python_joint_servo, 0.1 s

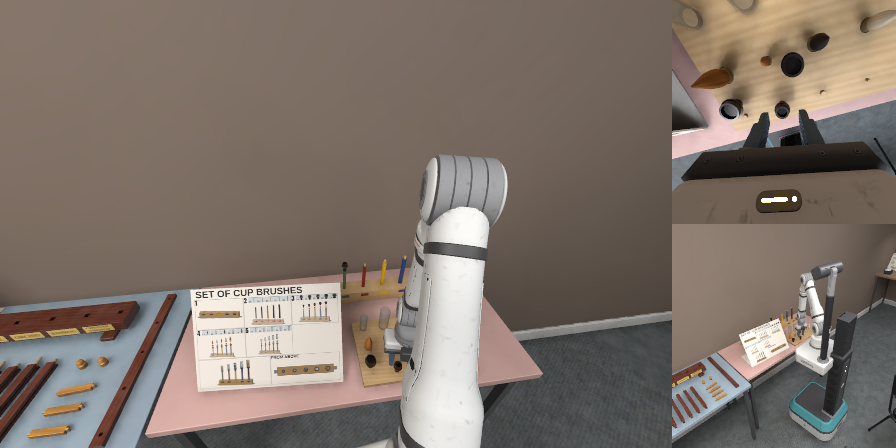R joints 25 33 141 -1 7 -7, 356 -138 69, -1 0 -100, -30 -95 0, 42. Torso joints 549. Base. Camera 10 131 819, 81 -18 -56, -22 -98 0
arm.servo_j([0.434, 0.569, 2.456, -0.015, 0.127, -0.114])
arm.gripper.move(0.042)
torso.move(0.549)
base.move(0.000, 0.000, 0.000)

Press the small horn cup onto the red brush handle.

arm.servo_j([0.429, 0.617, 2.444, -0.023, 0.092, -0.100])
